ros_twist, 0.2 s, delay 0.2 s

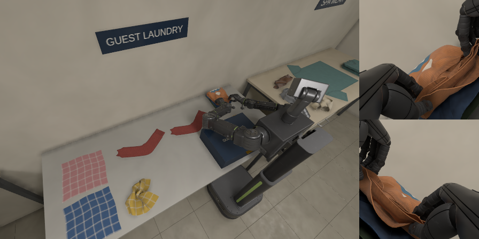R 595 -194 63, 63 25 -74, 72 19 67, 4, tips 13 32 103, 19 48 106, 3 49 107, -11 45 102, -25 49 93. L 597 -70 65, 42 -19 -89, -85 25 -46, 2, tips 19 -33 103, 18 -50 106, 3 -46 105, -11 -47 103, -25 -48 93. Base. Camera -142 821 1116, 54 -34 -77, -49 -87 5

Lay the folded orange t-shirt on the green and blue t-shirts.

right_twist: {linear: {x: 0.000, y: 0.000, z: 0.000}, angular: {x: 0.00, y: 0.00, z: 0.00}}
right_gripper: {position: 0.021}
right_thumb: {thumb_x: 0.000, thumb_y: 0.009, thumb_z: 0.000}
right_index: {index_x: 0.003, index_y: -0.010, index_z: 0.002}
right_middle: {middle_x: 0.000, middle_y: -0.011, middle_z: 0.002}
right_ring: {ring_x: 0.007, ring_y: 0.009, ring_z: 0.000}
right_little: {little_x: 0.004, little_y: 0.007, little_z: -0.002}
left_twist: {linear: {x: 0.000, y: 0.000, z: 0.000}, angular: {x: 0.00, y: 0.00, z: 0.00}}
left_gripper: {position: 0.023}
left_thumb: {thumb_x: 0.005, thumb_y: -0.004, thumb_z: 0.000}
left_index: {index_x: 0.001, index_y: 0.004, index_z: 0.001}
left_middle: {middle_x: 0.000, middle_y: 0.009, middle_z: 0.001}
left_ring: {ring_x: -0.001, ring_y: -0.006, ring_z: -0.001}
left_little: {little_x: 0.002, little_y: -0.010, little_z: 0.000}
cmd_vel: {linear: {x: 0.000, y: 0.000}, angular: {z: 0.00}}
